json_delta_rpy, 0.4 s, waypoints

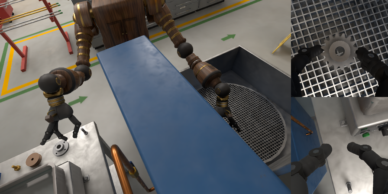R 802 -318 334, 59 -1 -81, 4 -100 4, 23, tips 0 -21 145, 23 99 132, 0 19 146, -23 99 132. L 808 419 40, 56 -10 -82, -17 -99 1, 49, tips 0 34 145, 23 -85 142, 0 -33 146, -23 -87 141. Camera 1164 28 919, -63 1 -78, 18 97 -14

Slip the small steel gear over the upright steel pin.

{"right": {"position": {"x": 0.1, "y": -0.1, "z": -0.3}, "rotation": {"roll": 0.0, "pitch": 0.1, "yaw": -0.2}, "thumb": {"thumb_x": 0.0, "thumb_y": 0.0, "thumb_z": -0.1}, "index": {"index_x": 0.0, "index_y": 2.7, "index_z": -2.8}, "middle": {"middle_x": 0.0, "middle_y": -0.2, "middle_z": -0.1}, "ring": {"ring_x": 0.0, "ring_y": 2.7, "ring_z": -2.7}}, "left": {"position": {"x": 0.0, "y": -1.2, "z": 1.8}, "rotation": {"roll": 0.0, "pitch": -0.1, "yaw": 0.0}, "grip": 0.27, "thumb": {"thumb_x": 0.0, "thumb_y": -9.6, "thumb_z": -1.8}, "index": {"index_x": 0.0, "index_y": 7.1, "index_z": 2.6}, "middle": {"middle_x": 0.0, "middle_y": 13.9, "middle_z": -2.9}, "ring": {"ring_x": 0.0, "ring_y": 4.2, "ring_z": 2.1}}}
